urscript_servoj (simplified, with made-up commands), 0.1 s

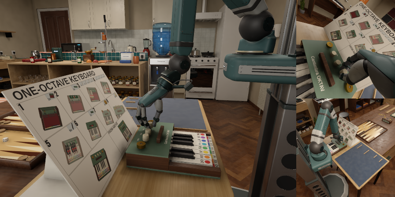R joints -40 44 134 -35 0, 379 287 78, 0 0 -100, 77 64 0, 9, tips 15 33 124, 24 56 125, 7 59 125. Torso joints 695. Base. Camera 163 828 341, 37 -89 -28, -93 -38 -1
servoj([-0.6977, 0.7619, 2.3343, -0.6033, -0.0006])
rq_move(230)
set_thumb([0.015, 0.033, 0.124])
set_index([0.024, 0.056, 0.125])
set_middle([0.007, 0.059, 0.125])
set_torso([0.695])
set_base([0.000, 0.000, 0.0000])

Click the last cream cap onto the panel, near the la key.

servoj([-0.6979, 0.7716, 2.3298, -0.6079, -0.0005])
rq_move(255)
set_thumb([0.017, 0.057, 0.115])
set_index([0.022, 0.045, 0.121])
set_middle([0.006, 0.047, 0.119])
set_base([0.000, 0.000, 0.0002])
